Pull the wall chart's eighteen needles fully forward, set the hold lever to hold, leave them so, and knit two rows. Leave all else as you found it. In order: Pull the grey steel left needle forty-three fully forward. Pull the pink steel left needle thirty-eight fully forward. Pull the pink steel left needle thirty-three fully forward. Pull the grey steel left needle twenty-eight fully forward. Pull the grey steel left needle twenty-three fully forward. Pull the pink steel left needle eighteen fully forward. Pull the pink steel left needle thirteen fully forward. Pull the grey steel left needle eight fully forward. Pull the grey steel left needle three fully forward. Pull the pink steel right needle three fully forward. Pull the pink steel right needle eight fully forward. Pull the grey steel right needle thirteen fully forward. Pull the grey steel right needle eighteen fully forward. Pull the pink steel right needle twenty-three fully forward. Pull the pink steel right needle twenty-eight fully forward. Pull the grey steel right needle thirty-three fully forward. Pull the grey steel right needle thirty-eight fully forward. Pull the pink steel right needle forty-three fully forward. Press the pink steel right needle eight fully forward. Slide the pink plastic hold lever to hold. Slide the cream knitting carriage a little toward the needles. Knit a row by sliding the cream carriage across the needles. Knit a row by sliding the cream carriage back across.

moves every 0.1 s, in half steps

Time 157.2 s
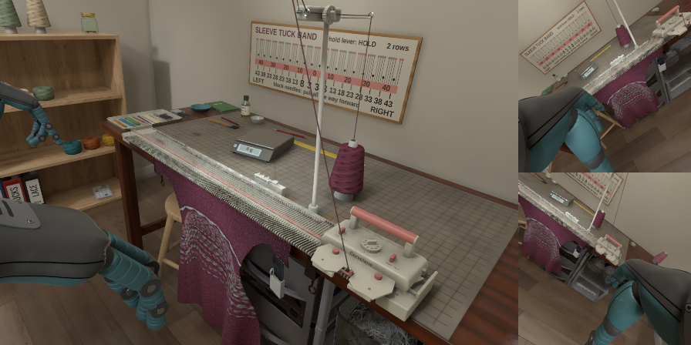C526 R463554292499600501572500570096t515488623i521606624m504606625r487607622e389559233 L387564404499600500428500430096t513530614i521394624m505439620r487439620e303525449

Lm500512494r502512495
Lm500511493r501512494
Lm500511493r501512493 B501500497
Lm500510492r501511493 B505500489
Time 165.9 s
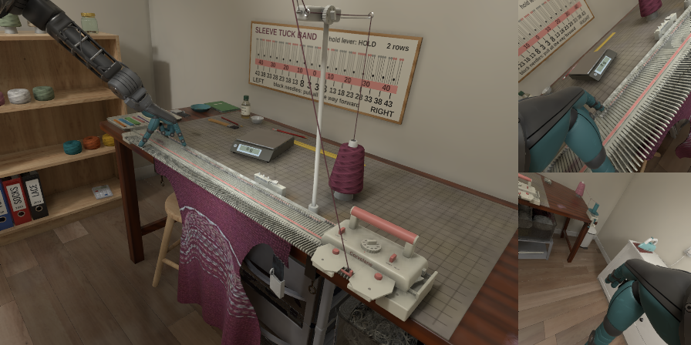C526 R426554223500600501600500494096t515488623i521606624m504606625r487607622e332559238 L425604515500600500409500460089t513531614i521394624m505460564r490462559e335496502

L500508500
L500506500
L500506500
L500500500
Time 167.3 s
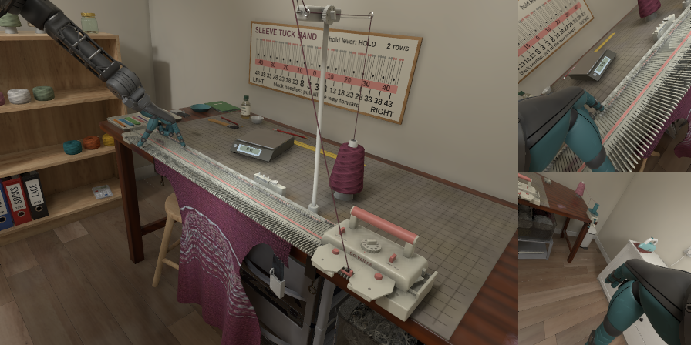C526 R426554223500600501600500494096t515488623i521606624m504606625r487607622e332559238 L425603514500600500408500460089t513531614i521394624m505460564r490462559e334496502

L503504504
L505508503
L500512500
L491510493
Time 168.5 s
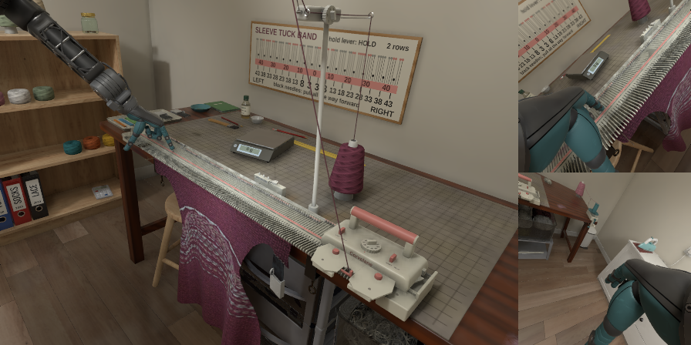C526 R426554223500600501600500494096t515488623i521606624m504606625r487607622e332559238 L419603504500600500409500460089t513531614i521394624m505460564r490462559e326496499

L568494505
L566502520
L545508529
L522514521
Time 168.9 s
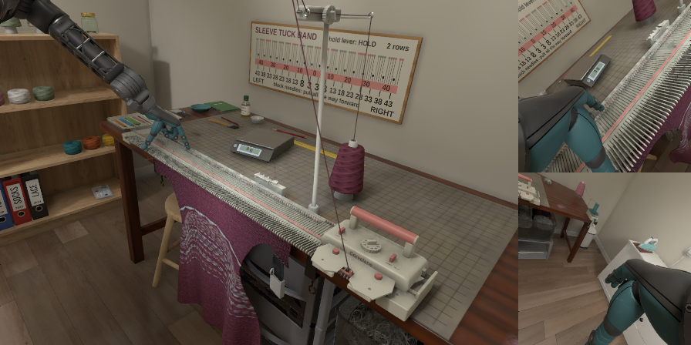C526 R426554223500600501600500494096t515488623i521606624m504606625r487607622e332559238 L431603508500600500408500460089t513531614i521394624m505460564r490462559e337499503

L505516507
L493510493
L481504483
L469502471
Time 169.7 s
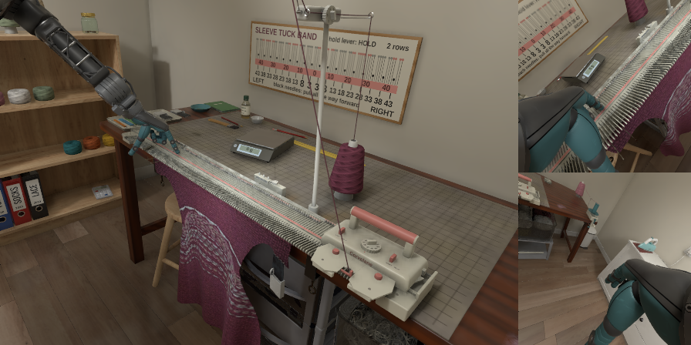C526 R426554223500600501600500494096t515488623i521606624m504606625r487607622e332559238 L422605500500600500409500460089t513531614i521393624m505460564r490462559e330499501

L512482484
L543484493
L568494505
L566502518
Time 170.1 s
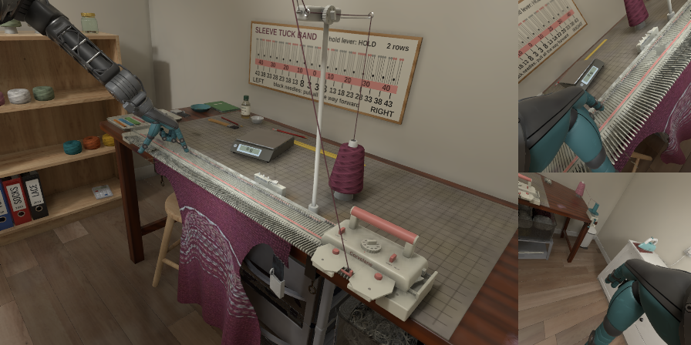C526 R426554223500600501600500494096t515488623i521606624m504606625r487607622e332559238 L433602499500600500408500460089t513531614i521394624m505460564r490462559e336500503

L545508529
L520514521
L505516507
L500510500
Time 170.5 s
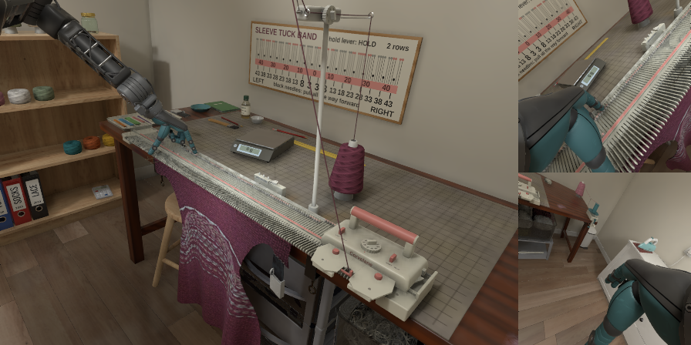C526 R426554223500600501600500494096t515488623i521606624m504606625r487607622e332559238 L437605502500600500408500460089t513531614i521394624m505460564r490462559e342502505

hold
hold
hold
L493504493
L483504484e488502498
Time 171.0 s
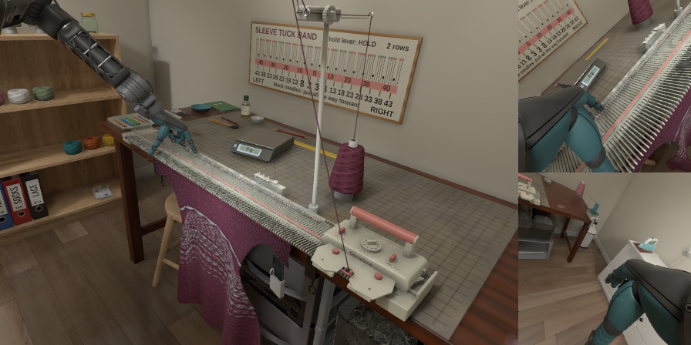C526 R426554223500600501600500494096t515488623i521606624m504606625r487607622e332559238 L436605502501600500408501460089t513531614i521393624m505460564r490462559e342502505

L469504471e473504494
L459502460e470498493
L464502463
L477500473
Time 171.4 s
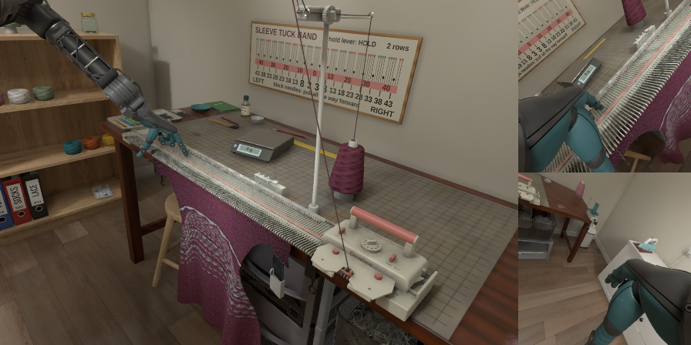C526 R426553223500600501600500494096t515488623i521606624m504606625r487607622e332559238 L429605496501600500409501460090t513531614i521392623m505460564r490462559e336502503

L495492481
L511482482
L543484491
L567494503
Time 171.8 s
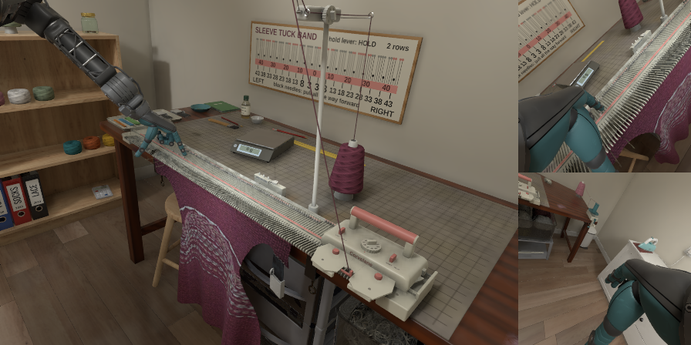C526 R425554223500600501600500494096t515488623i521606624m504606625r487607622e332559238 L432603492500600500408500460089t513531614i521394624m505460564r490462559e338502504

L564502520
L543508529
L522514523
L507516507
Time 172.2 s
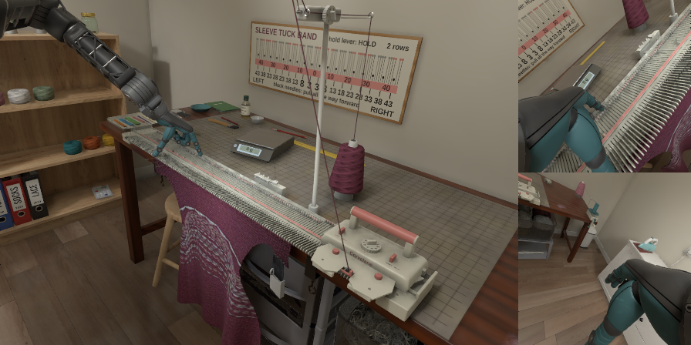C526 R426554223500600501600500494096t515488623i521606624m504606625r487607622e332559238 L442604497500600500408500460089t513531614i521394624m505460564r490462559e346505506

L493510493
L481504483
L469504469
L459502460
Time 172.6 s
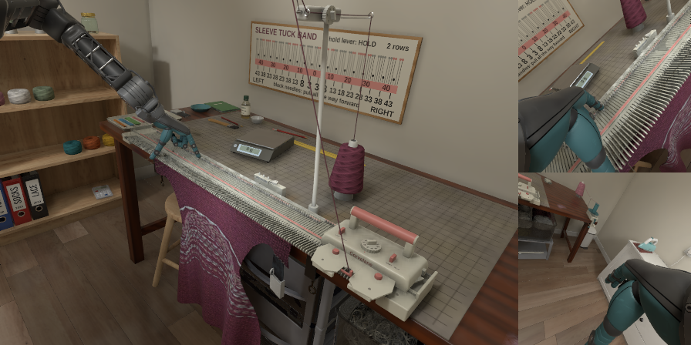C526 R426554223500600501600500494096t515488623i521606624m504606625r487607622e332559238 L439605494501600500408501460090t513531614i521392624m505460564r490462559e345505505

L464502463
L475500474
L493492479
L511482482
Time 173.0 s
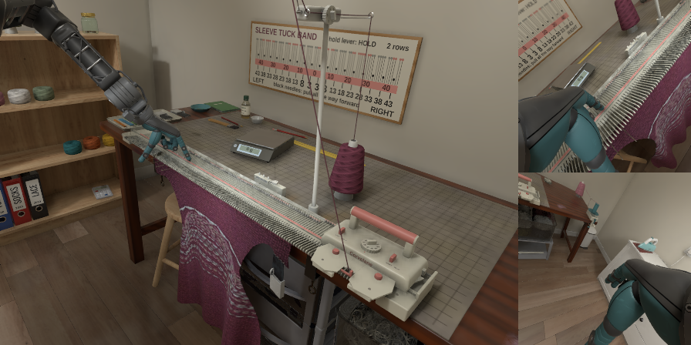C526 R426554223500600501600500494096t515488623i521606624m504606625r487607622e332559238 L434604487501600500409501460089t513531614i521394624m505460564r490462559e342504505

L541484493
L568492505
L564502520
L545508529
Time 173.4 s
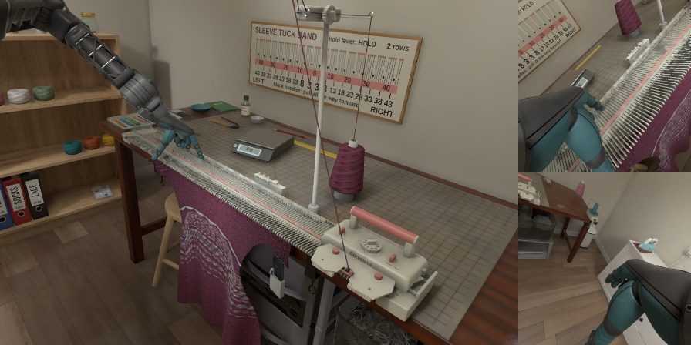C526 R426554223500600501600500494096t515488623i521606624m504606625r487607622e332559238 L445603488500600500408500460089t513531614i521394624m505460564r490462559e350506506

L520514521
L507516507
L500512500
hold
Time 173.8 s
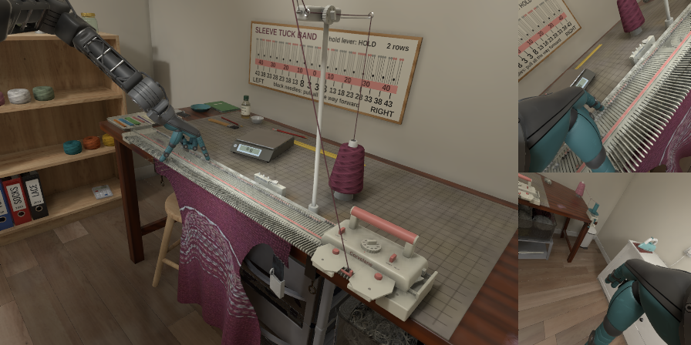C526 R426554223500600501600500494096t515488623i521606624m504606625r487607622e332559238 L448605491500600500408500460089t513531614i521394624m505460564r490462559e353507506

hold
hold
L490502491
L481502481e488504500
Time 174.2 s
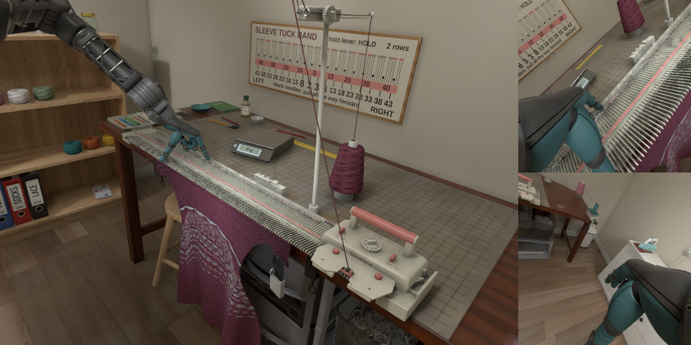C526 R426554223500600501600500494096t515488623i521606624m504606625r487607622e332559238 L448605491501600500408501460089t513531614i521393624m505460564r490462559e352507506

L466504467
L459502460
L464502465
L478500475
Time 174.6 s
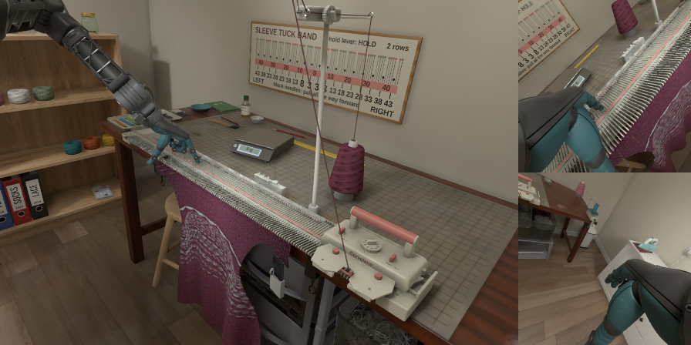C526 R426554223500600501600500494096t515488623i521606624m504606625r487607622e332559238 L441605484501600500409501460090t513531614i521393624m505460564r490462559e348507506

L493492481
L509482482
L541484491
L568492505
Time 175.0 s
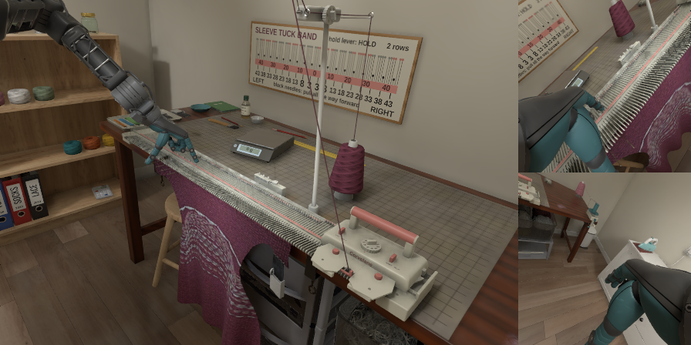C526 R425554223500600501600500494096t515488623i521606624m504606625r487607622e332559238 L443603481500600500409500460089t513531614i521394624m505460564r490462559e350508506

L566502520
L545508529
L520514521
L505516505
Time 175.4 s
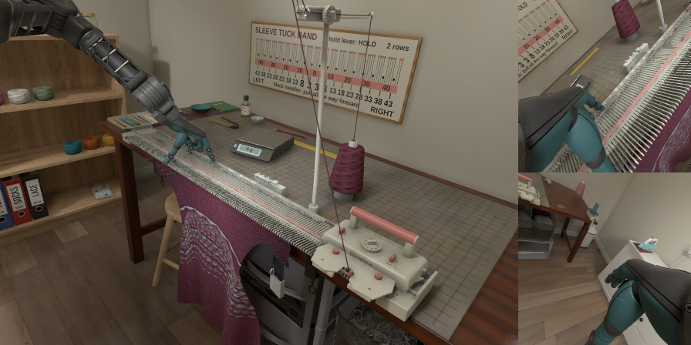C526 R426554223500600501600500494096t515488623i521606624m504606625r487607622e332559238 L453604485500600500408500460089t513531614i521394624m505460564r490462559e358510506

L493512493
L483504484
L469502471
L459502460
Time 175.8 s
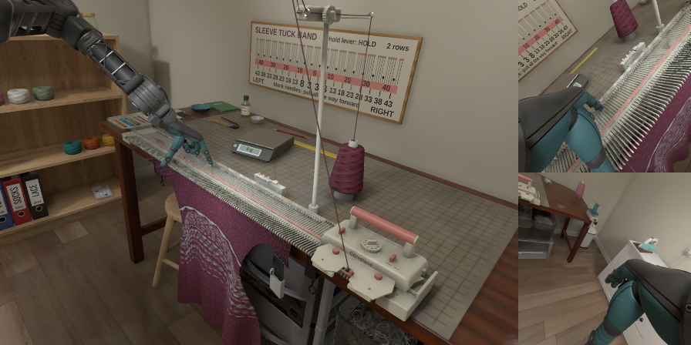C526 R426554223500600501600500494096t515488623i521606624m504606625r487607622e332559238 L450605482501600500408501460089t513531614i521393624m505460564r490462559e357510506

L464502463
L475502474
L493492481
L512482484
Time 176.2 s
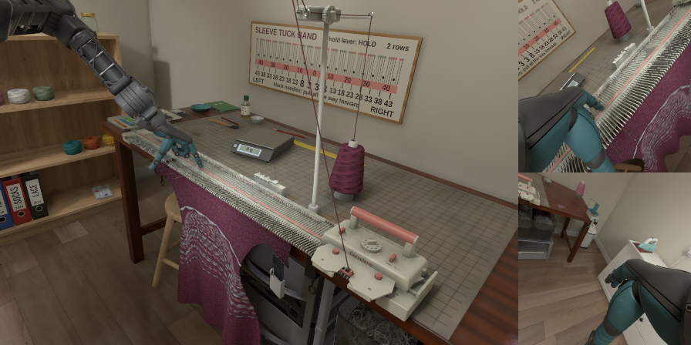C526 R426554223500600501600500494096t515488623i521606624m504606625r487607622e332559238 L445604476500600500409500460089t513531614i521394624m505460564r490462559e355509506

L543484493
L568492505
L564502520
L545508527
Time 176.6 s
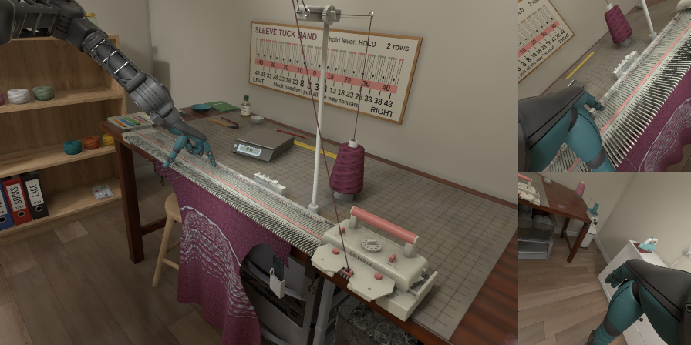C526 R426554223500600501600500494096t515488623i521606624m504606625r487607622e332559238 L455602476500600500408500460089t513531614i521394624m505460564r490462559e363512506

L522514521
L505516507
L493510493
L483504483
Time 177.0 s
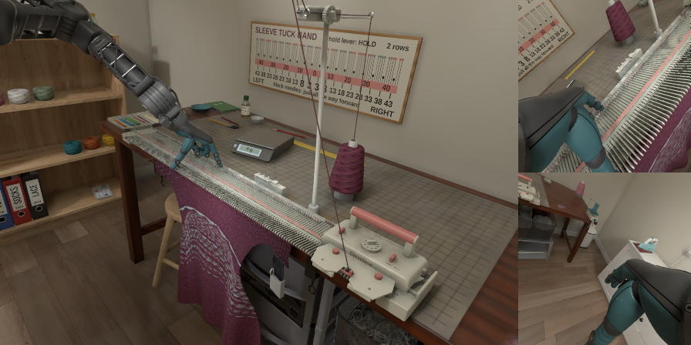C526 R426554223500600501600500494096t515488623i521606624m504606625r487607622e332559238 L459605479500600500408500460089t513531614i521393624m505460564r490462559e365513506

L469504471
L459504460
L464502465
L476500476
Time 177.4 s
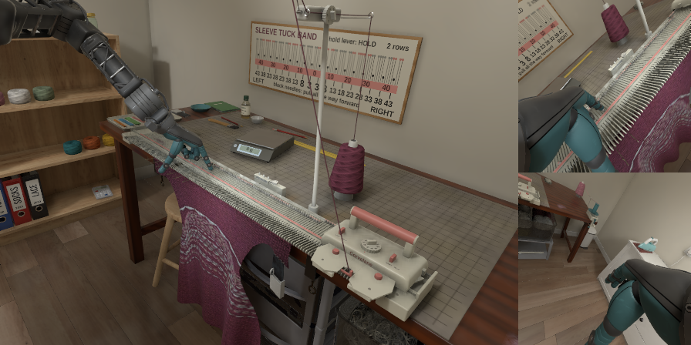C526 R426554223500600501600500494096t515488623i521606624m504606625r487607622e332559238 L452605472501600500409501460090t513531614i521393624m505460564r490462559e363512506

L493492479
L511482482
L543484491
L568492505
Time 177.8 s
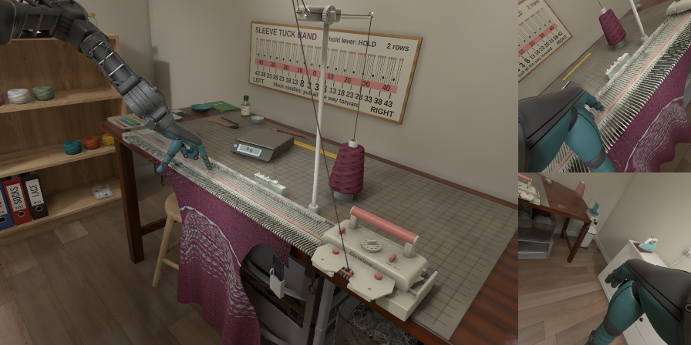C526 R425554223500600501600500494096t515488623i521606624m504606625r487607622e332559238 L454603469500600500408500460089t513531614i521394624m505460564r490462559e365513506

L564502520
L545508529
L522514521
L508514509
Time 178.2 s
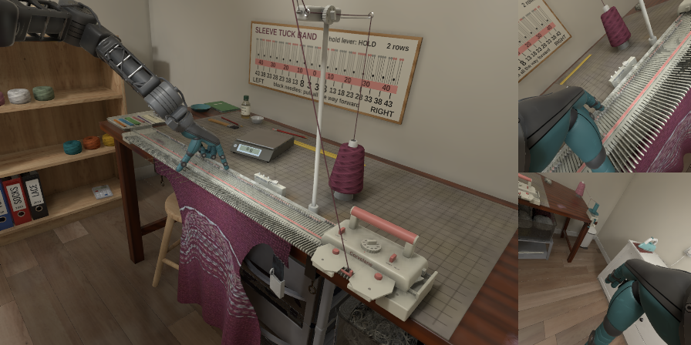C526 R426554223500600501600500494096t515488623i521606624m504606625r487607622e332559238 L465604473500600500408500460089t513531614i521394624m505460564r490462559e371515505

L500510500
hold
hold
L490504491
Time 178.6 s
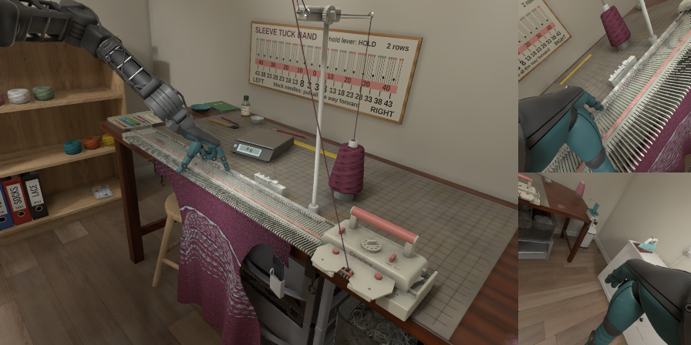C526 R426554223500600501600500494096t515488623i521606624m504606625r487607622e332559238 L465605473501600500408501460089t513531614i521394624m505460564r490462559e372515505

L481504483
L469504471
L459504460
L462502464
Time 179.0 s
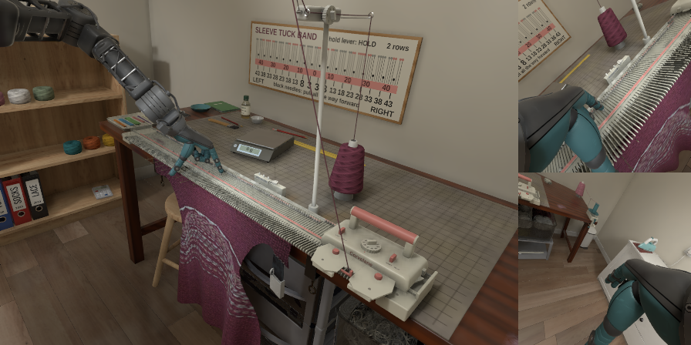C526 R426554223500600501600500494096t515488623i521606624m504606625r487607622e332559238 L460605468501600500408501460090t513531614i521393624m505460564r490462559e370515505

L473500474
L493492479
L511484482
L543484491
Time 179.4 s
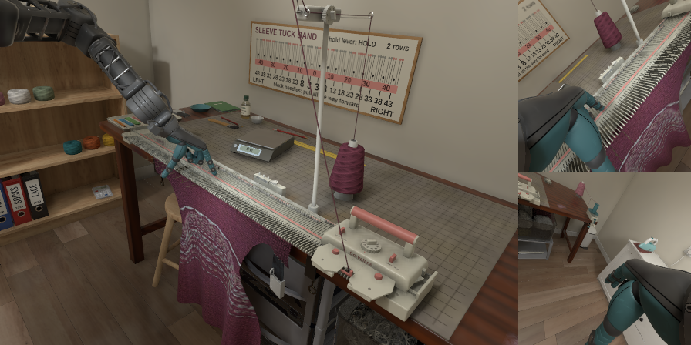C526 R426554223500600501600500494096t515488623i521606624m504606625r487607622e332559238 L457603463500600500408500460089t513531614i521394624m505460564r490462559e371515505

L566492505
L564502520
L545508529
L522514521
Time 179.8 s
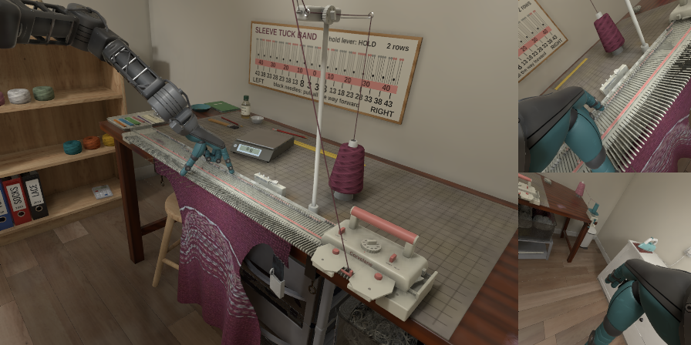C526 R426554223500600501600500494096t515488623i521606624m504606625r487607622e332559238 L470603466500600500408500460089t513531614i521394624m505460564r490462559e378518504

L505516507
L493512493
L481506483
L467504469
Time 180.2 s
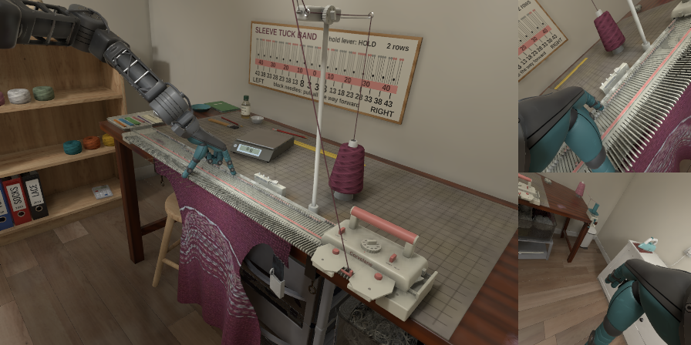C526 R426554223500600501600500494096t515488623i521606624m504606625r487607622e332559238 L469605466501600500408501460090t513531614i521393624m505460564r490462559e378518503

L459504460
L464504465
L473500474
L491492479
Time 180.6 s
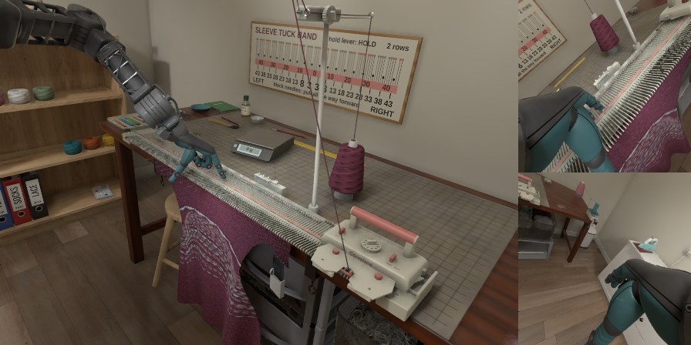C526 R426554223500600501600500494096t515488623i521606624m504606625r487607622e332559238 L463605460501600500409501460090t513531614i520392623m505460564r490462559e377518504

L509484482e518494497
L543484493e533500491
L570490505e542506487
L562504518
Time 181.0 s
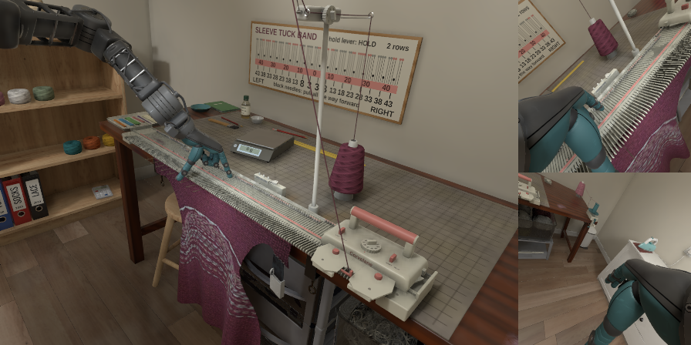C526 R426554223500600501600500494096t515488623i521606624m504606625r487607622e332559238 L470603458500600500408500460089t513531614i521394624m505460564r490462559e383519502

L543508527
L520514523
L505516507
L492510491
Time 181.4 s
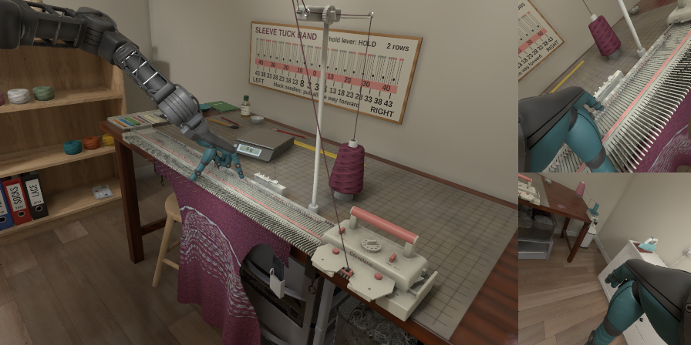C526 R426554223500600501600500494096t515488623i521606624m504606625r487607622e332559238 L476605462500600500408500460089t513531614i521394624m505460564r490462559e385519501

L483504483
L469504471
L459504460
L464504463
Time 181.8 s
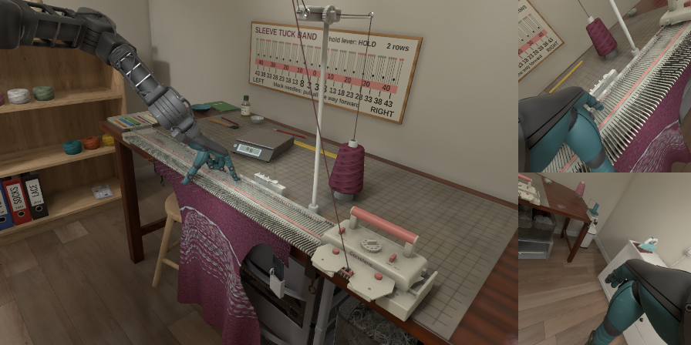C526 R426554223500600501600500494096t515488623i521606624m504606625r487607622e332559238 L471605456501600500409501460089t513531614i520393624m505460564r490462559e384520501

L475502474
L491492479
L509482480
L543484491
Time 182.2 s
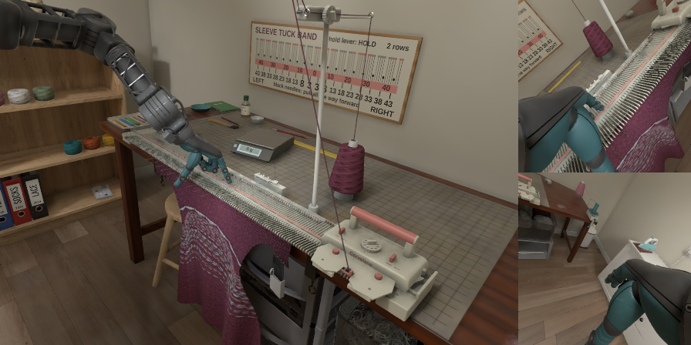C526 R426554223500600501600500494096t515488623i521606624m504606625r487607622e332559238 L469603451500600500408500460089t513531614i521394624m505460564r490462559e385520501

L568494505
L564502520
L543508529
L520514521
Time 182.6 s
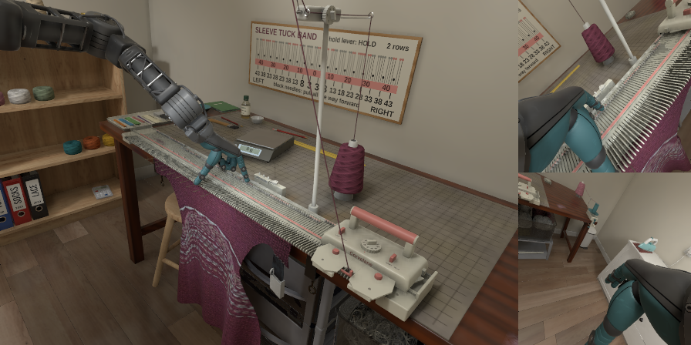C526 R426554223500600501600500494096t515488623i521606624m504606625r487607622e332559238 L481603455500600500408500460089t513531614i521394624m505460564r490462559e391522498

L507516507
hold
L498506500
hold
